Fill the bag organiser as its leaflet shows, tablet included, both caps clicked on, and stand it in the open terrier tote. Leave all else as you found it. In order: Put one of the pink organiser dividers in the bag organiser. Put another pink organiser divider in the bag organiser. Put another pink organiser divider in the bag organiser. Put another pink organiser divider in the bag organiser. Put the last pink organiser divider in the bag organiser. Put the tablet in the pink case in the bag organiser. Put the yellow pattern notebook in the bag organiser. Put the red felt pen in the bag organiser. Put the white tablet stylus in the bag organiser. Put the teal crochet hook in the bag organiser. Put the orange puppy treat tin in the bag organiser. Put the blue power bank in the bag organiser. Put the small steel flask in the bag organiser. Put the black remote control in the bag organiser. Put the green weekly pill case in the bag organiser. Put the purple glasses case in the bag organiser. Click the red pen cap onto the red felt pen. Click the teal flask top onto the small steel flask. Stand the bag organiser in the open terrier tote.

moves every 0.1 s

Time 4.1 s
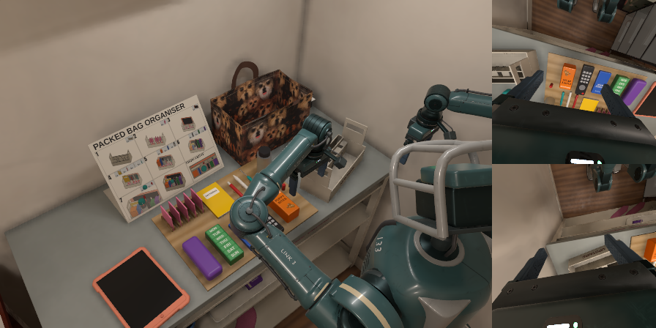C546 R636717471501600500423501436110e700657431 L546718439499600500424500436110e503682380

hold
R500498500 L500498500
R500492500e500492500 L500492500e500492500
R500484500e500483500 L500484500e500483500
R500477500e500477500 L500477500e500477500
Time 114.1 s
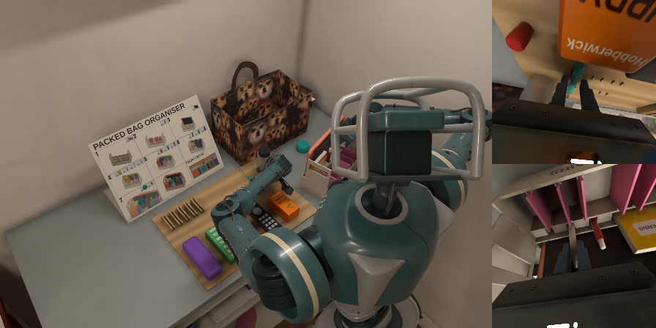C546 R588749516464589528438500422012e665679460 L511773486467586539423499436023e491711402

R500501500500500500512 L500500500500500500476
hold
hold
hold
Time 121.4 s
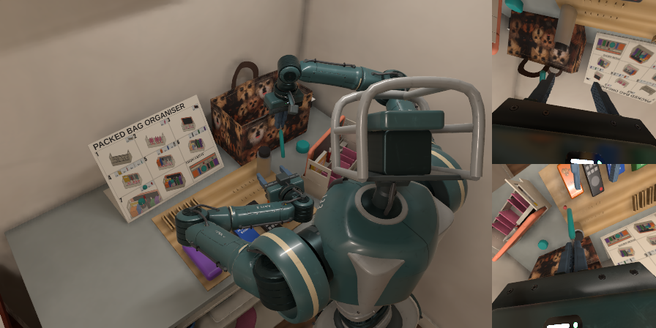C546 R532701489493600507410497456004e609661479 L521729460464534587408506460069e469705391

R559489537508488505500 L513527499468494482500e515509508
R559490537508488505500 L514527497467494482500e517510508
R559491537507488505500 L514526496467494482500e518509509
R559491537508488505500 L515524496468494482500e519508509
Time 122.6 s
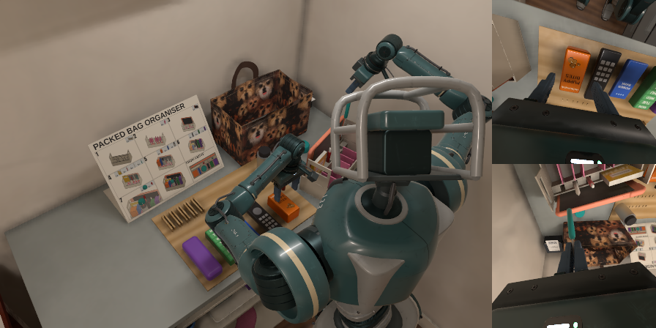C546 R592696524467591526437500423004e662670463 L535752457499600500423499436069e488711400

R511547507501498501500
R505560503
R501559500
R500547499
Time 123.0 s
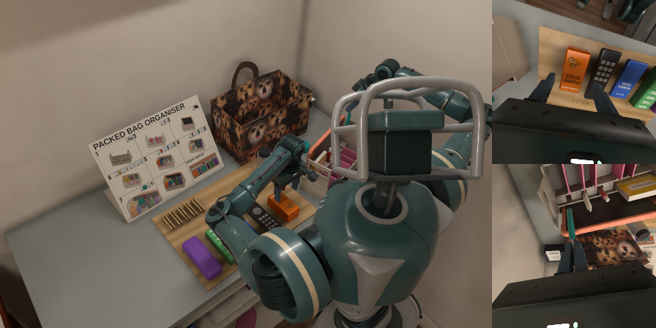C546 R595719526466590526438500422004e666675459 L535752457499600500423499436069e488711400

R500529499
hold
R500502500
hold
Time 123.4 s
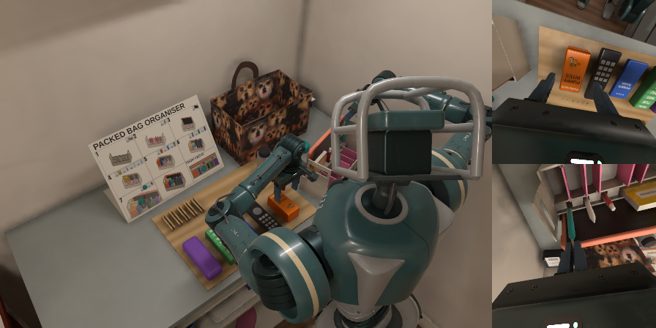C546 R595726526466590527438500422004e666676459 L535752457499600500423499436069e488711400

R500500500
R500502499501499501500 L500506500
R501505498502499502500 L500515500
R502509498502500503500 L500522500
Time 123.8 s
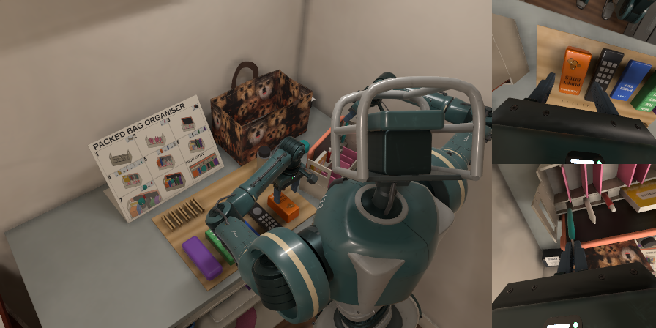C546 R595727526465589528438500421004e667676458 L534756457498600500423499436069e488712400

R502512498501500503500 L500523500500500499500
R500513499 L500518499
R499512501 L500509499
R498511502
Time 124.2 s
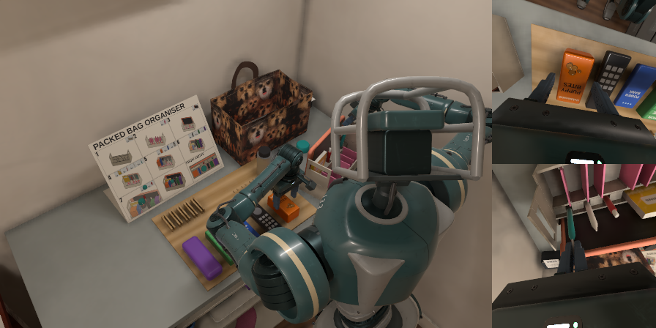C546 R595733526463588528438499421004e668677457 L534762456499600500423500436069e488715398

R499511501
R500508500
R500504500
hold
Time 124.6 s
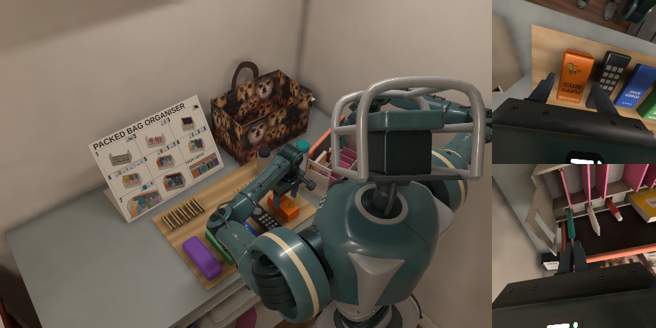C546 R595735526463588529438499421004e667677458 L534762456499600500423500436069e488715398

hold
hold
R500508499 L500507500
R499516499 L500515501
R499522500 L500520500
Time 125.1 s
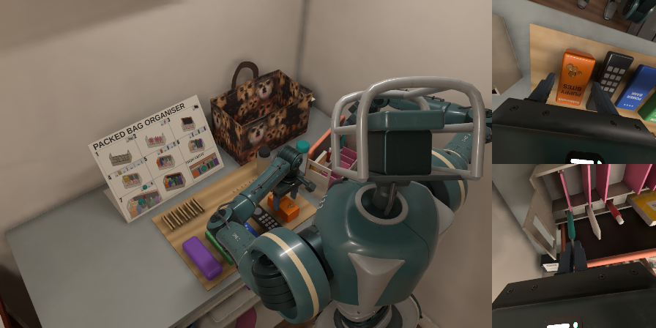C546 R595739526463588528438499421004e667678458 L534764457499600500423500436069e489716398

R499523500 L500519500
R500521500500501501500 L500518500
R500518500 L500516500
R500511500 L500510500
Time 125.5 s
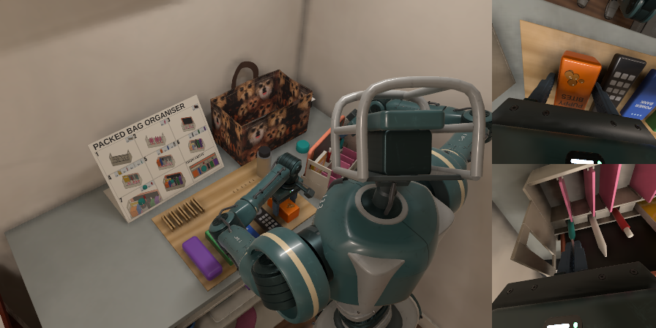C546 R594747526462588529438499422004e666679459 L534772457499600500423500436069e490719396

hold
hold
hold
R500501500500500500511 L500500500500500500460
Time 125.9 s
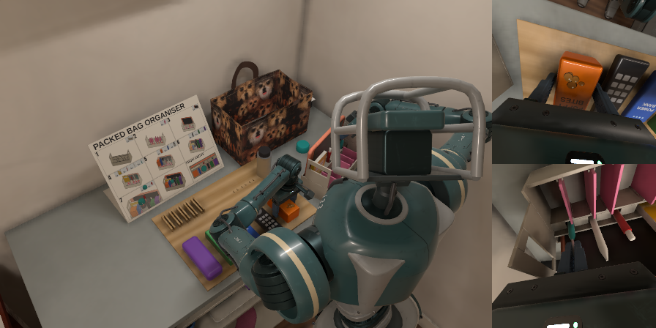C546 R594748526462588529438499422006e666679459 L534773457499600500423500436069e490719396

L500500500500500500460
L500500500500500500460
L500500500500500500460
L500500500500500500490
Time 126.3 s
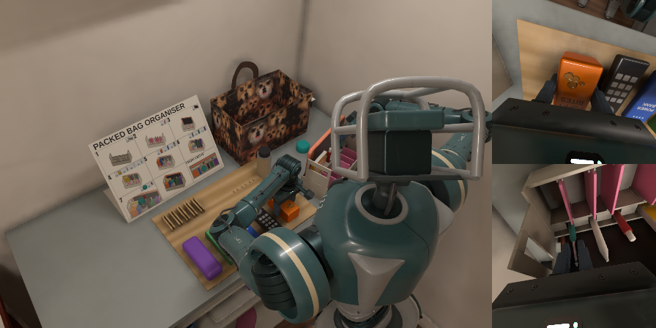C546 R594748526462588529438499422015e665679459 L534773457499600500423500436055e490719396

L500500500500500500490
L500500500500500500490
hold
R503493498 L500493501501500501500
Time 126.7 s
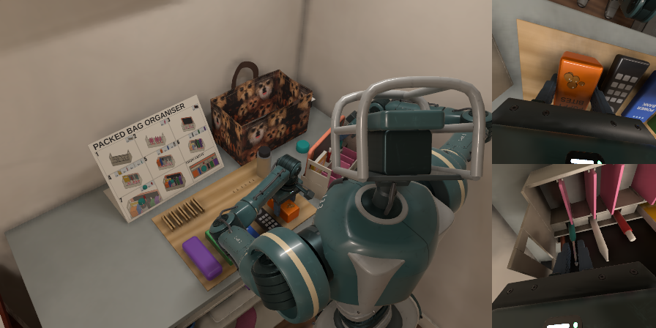C546 R594748526462588529438499422015e665679459 L534773456499600500423499436055e490719396

R508482494 L499479501502500502500
R510473492 L495469505507502504500e489487504
R509472494 L490467509515503508500e483485502
R503474496500500499500 L484467514522505512500
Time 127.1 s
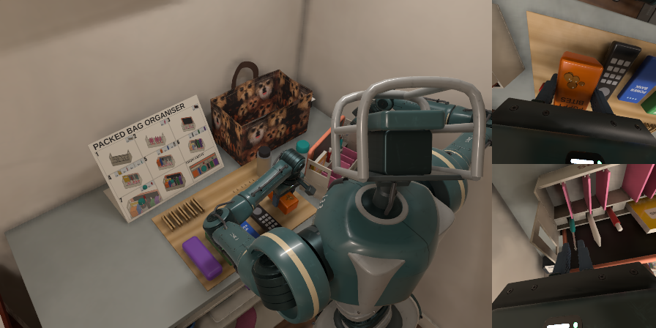C546 R598738523462588529438499422015e670677455 L532761459491598516421502439055e486715397

R497475496499501499500 L482466517526506515500
R492477495499502499500 L481465519528506516500
R489481495499502499500 L481465519529506516500
R481482491497503498500 L481464518529506516500
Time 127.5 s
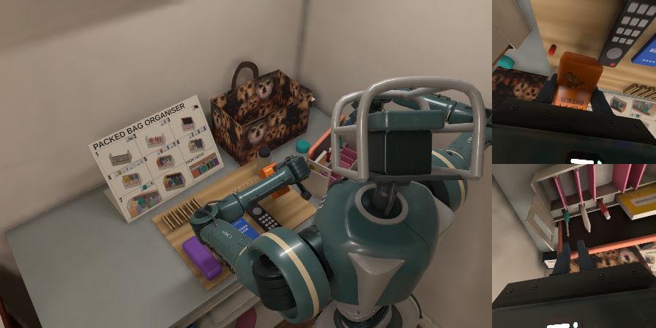C546 R594729521465589529436499423015e670676455 L524746467473580554414507449055e478710395

R469478484495505497500e485495516 L482462518529506516500e482486495
R458475477495508496500 L483462517529506516500e483485495
R451475473494510495500 L483461516530506516500e484486494
R447477471493510495500 L483460515530506516500e485489493
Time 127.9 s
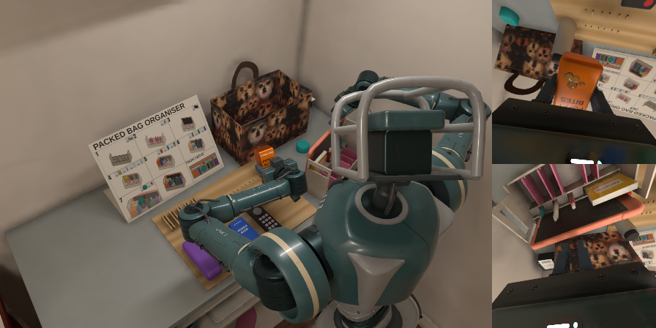C546 R577719511473593525427497432015e660674464 L517730474465542584409506459055e470704393

R445477470492510495500 L484460515530506516500e486490493
R446477470492510495500 L486463513527505514500e488490494
R446476470493510495500 L489469510522505512500
R446476470493510495500 L493479506515503509500
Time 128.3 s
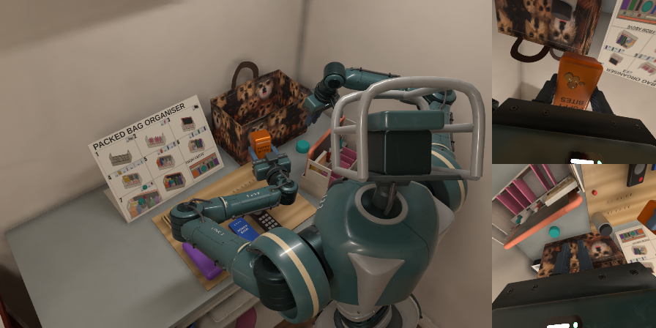C546 R554709499483597518418496443015e638669476 L511716479468504595405501468055e465700391

R446477469492510495500 L496490503507501504500
R445477469492511495500 L499497501
R446477469493511495500e433481501
R446479469493510495500e433480494
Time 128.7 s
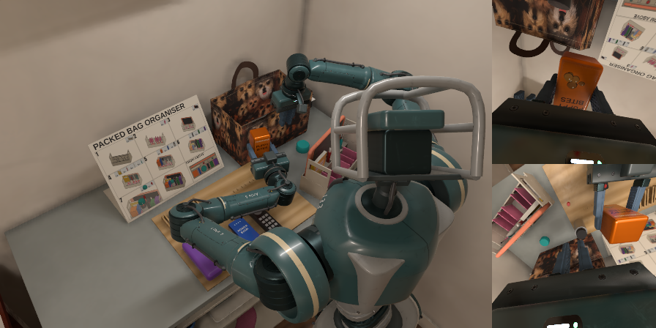C546 R531699486493599508410498457015e611662480 L511715479468500595405500468055e465700390

R446481470493510495500e434483488
R453485474494508495500e442486484
R464488479495506497500e456491485
R478493487497504499500
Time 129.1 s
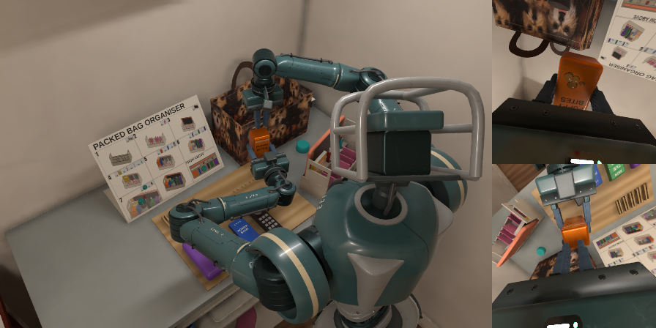C546 R513693477500600500405500467015e587656474 L511715479468500595405500468055e465700390

R490497495499502500500
R498500499
hold
hold
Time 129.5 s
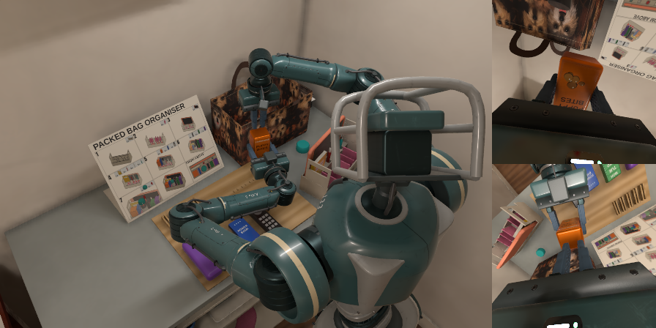C546 R512693476500600500405500468015e584655473 L511715479468500595405500468055e465700390

R500500500500500500540
R500500500500500500540
R500500500500500500540
R500500500500500500540
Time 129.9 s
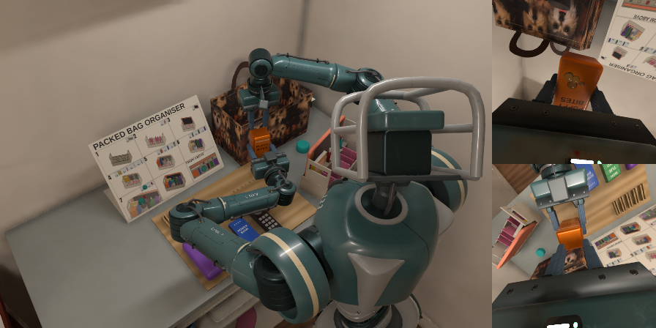C546 R512693476500600500405500468038e584655473 L511715479468500595405500468055e465700390

R500500500500500500537
hold
hold
hold
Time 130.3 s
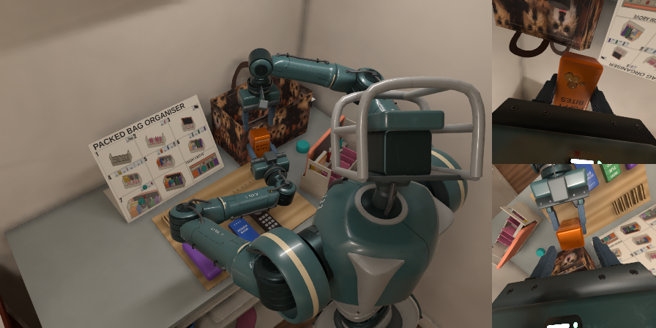C546 R512693476500600500405500468070e584655473 L511715479468500595405500468055e465700390

hold
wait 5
R502506501
R506517501499501500500
R507525501
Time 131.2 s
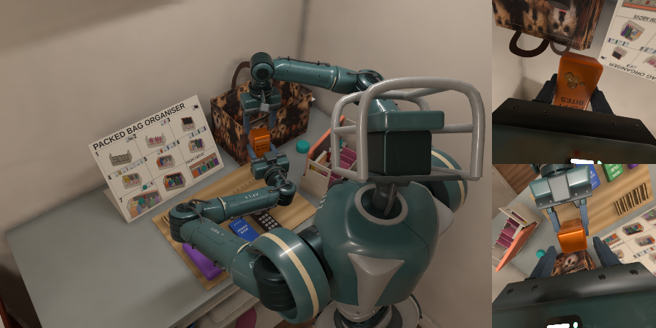C546 R513697476500600499405500469070e585657474 L511715479468500595405500468055e465700390

R504526500
R501519499
R500509499
hold
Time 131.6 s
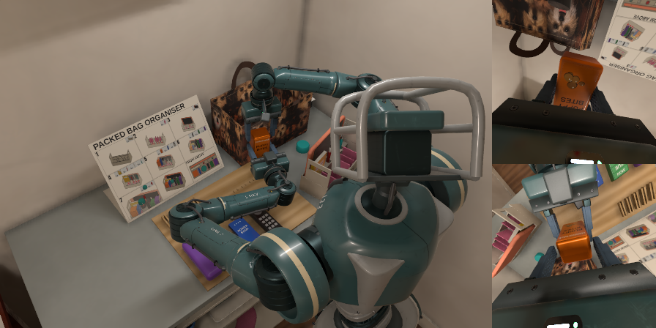C546 R514704476500600499405500469070e587661475 L511715479468500595405500468055e465700390

hold
R500500500
R500500500500500500460
R500500500500500500460
R500500500500500500460
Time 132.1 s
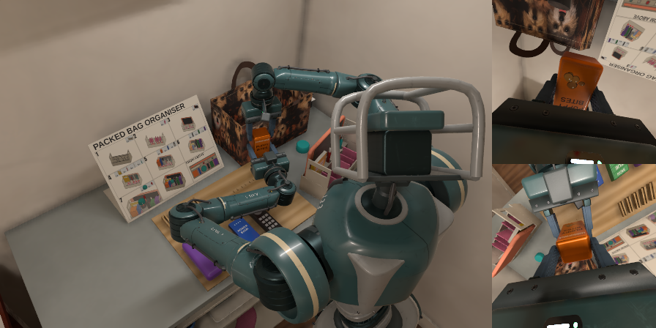C546 R514704476500600499405500469056e587661475 L511715479468500595405500468055e465700390

R500500500500500499460
R500500500500500499490
R501500500500500500490
R501500500500500500490
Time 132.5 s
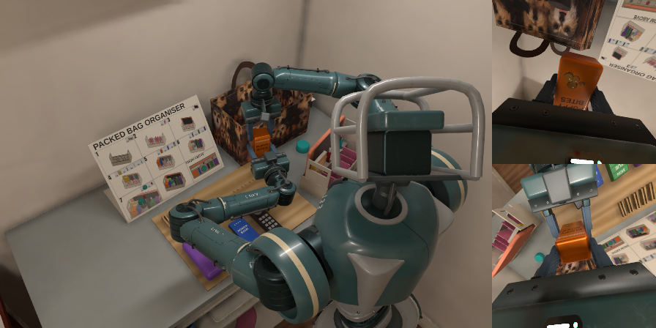C546 R513704476500600499405500469055e587661475 L511715479468500595405500468055e465700390

hold
hold
hold
hold
L499500500500500500515
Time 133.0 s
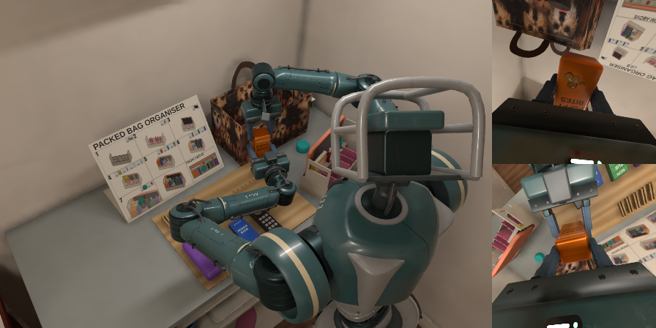C546 R514704476500600499405500469055e587661475 L511715479468500595405500468055e465700390

hold
hold
L501500500
hold
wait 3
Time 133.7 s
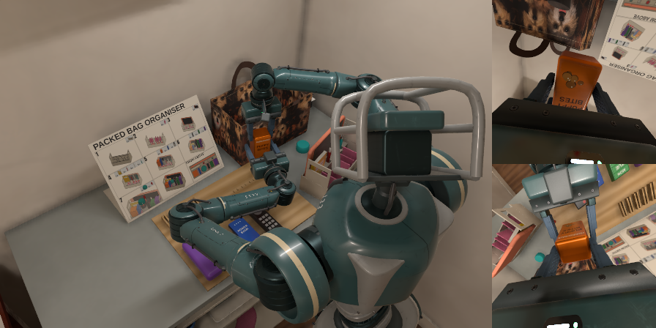C546 R514704476501600499405500469055e587662475 L511715479468500595405500468070e465700390

L503500492
L507500479
L508503468498499499500e496505493
R500499500 L506509465493498496500e495505492
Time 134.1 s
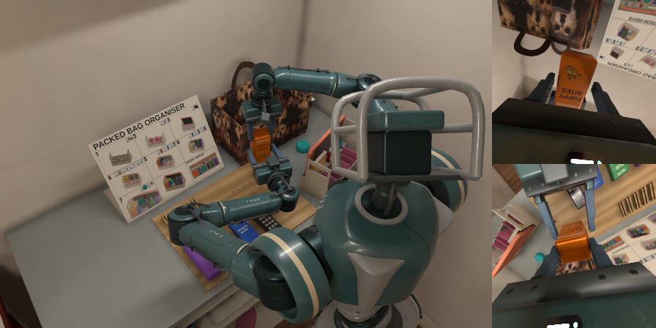C546 R514704476501600499405500469055e587661475 L513715472468502595405500468070e464701388

L501518467485497492500e494506490
L494528471477495487500e493507488
R505499500501496500500 L489534474471494484500e492506486
R513498501501487500500 L489537474469493483500e493505487
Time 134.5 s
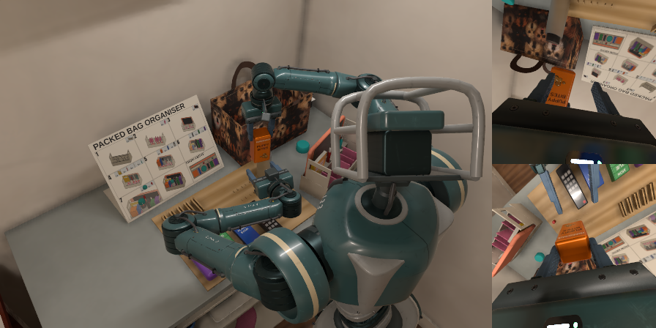C546 R514704476501600499406500467055e587661475 L511725459465535587408505461070e461704383

R524497502500476500500 L489537473468493483500e493504487
R534497503499466500500 L490537471467493482500e493504487
R540496503500460500500 L490536470467493482500e493505487
R542495503500458500500 L491535469468493482500e494505487
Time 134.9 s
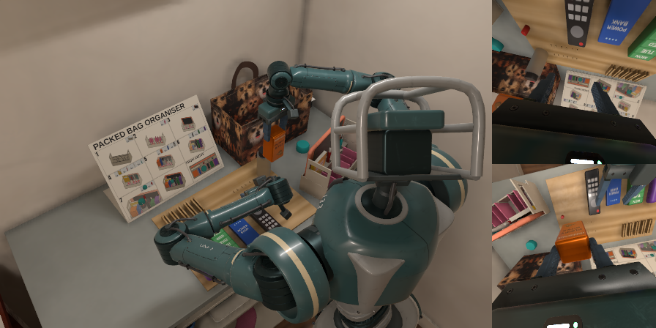C546 R527703477500600500429500430055e600662479 L507741447472577557414507449070e458706378

R542495503500458499500 L492534468468493482500
R541495503500458499500 L492532468468493482500
R541496502500458499500e539503500 L493528471470494484500
R542496502500458499500e539503498 L495522477476496487500
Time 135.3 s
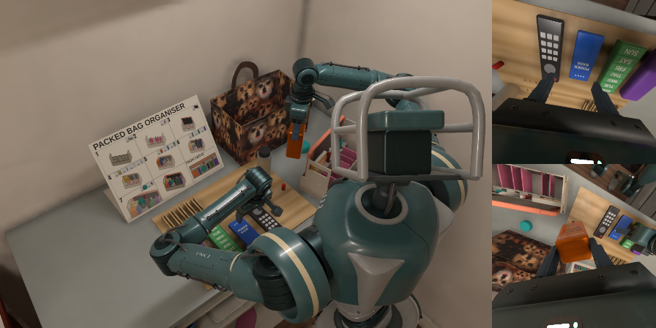C546 R544701478500600500482500402055e617664480 L503754435491598515421502438070e456709373

R542496503500458500500e539505496 L497514485484497491500
R541496503500458500500e541504493 L499507492492498496500
R539498503501459500500
R536502502501463500500
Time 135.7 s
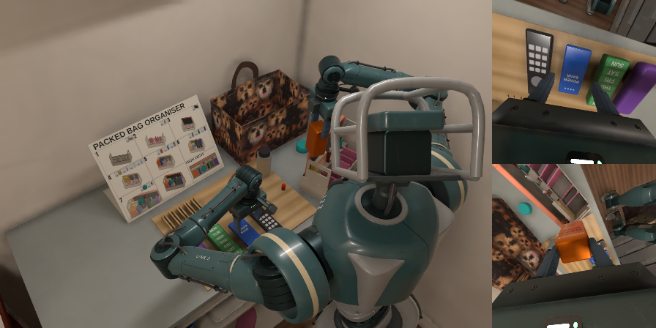C546 R562700479499600501541501409055e634666477 L502758430499600500423499436070e457710372

R529506502500470499500
R520510502500479499500
R514518501500485500500
R512530500500488500500
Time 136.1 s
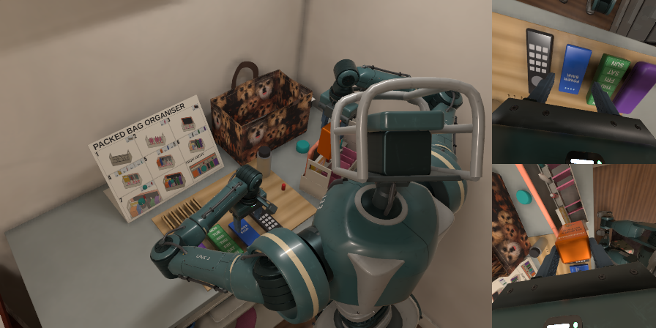C546 R571704480499600501569501428055e643670474 L502758431499600500423499436070e457710372

R510535500500491500500
R506531500500494500500
R503528500500496500500
R502532500500497500500
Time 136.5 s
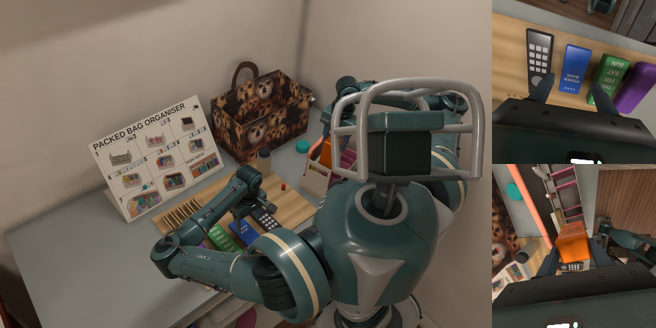C546 R574718480499600501576501435055e648675472 L502758431499600500423499436070e457710372

R503534500500498500500
R503532500500498500500e503506498
R502523500
R500510500
